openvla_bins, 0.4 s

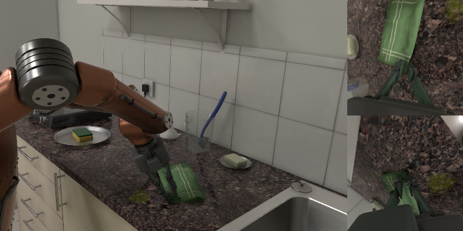R -14 237 1063, 34 81 48, -91 40 -4, 16. L -57 174 1263, 39 90 22, -91 41 -4, 16. Camera 566, 4 -96 -29

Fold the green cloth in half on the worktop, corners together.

120 123 125 128 128 128 29 120 124 125 128 128 128 29
